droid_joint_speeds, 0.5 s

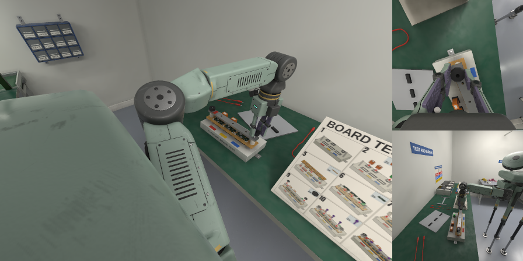R joints -80 112 87 91 68 92 -83, 678 275 135, 0 -1 -100, -95 33 -1, 29. Torso joints 619. Base. Head 52 41. Camera 208 66 537, 47 59 -66, 78 -62 0

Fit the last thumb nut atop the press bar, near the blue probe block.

[0.01, -0.03, 0.00, 0.01, 0.03, 0.00, 0.18, 0.99, 0.000, 0.000, 0.000, 0.000, 0.00, 0.00]
